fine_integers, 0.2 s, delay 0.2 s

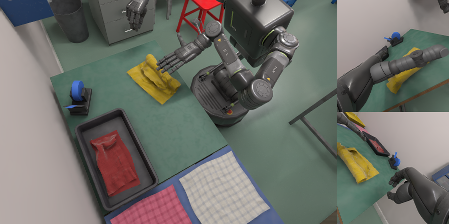R 607 -216 923, 29 19 -94, 78 52 34, 20, tips 15 30 125, 24 64 125, 7 64 125, -10 40 66, -22 40 59. L 545 49 887, 30 0 -95, -95 1 -30, 96, tips 122 -2 32, 27 -143 97, 4 -153 102, -18 -144 98, -40 -123 86. Base. Camera 921 548 1644, -27 -37 -89, -87 49 7
60653,-21595,92338,13943,25895,4561,1985,1484,2956,12457,2384,6448,12550,671,6432,12538,-984,4006,6574,-2179,3957,5905,54501,4948,88725,-20447,20737,-3176,9600,12232,-206,3227,2655,-14295,9718,446,-15333,10197,-1760,-14439,9752,-3980,-12251,8552,0,0,0

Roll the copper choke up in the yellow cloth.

60663,-21598,92323,13942,25892,4560,1976,1471,2929,12495,2385,6443,12551,678,6467,12546,-987,3997,6571,-2141,3975,5865,55797,1388,82713,-20325,19252,-4238,9600,12200,-23,3173,2649,-14309,9703,454,-15264,10259,-1752,-14454,9737,-3992,-12261,8539,5,5,-1
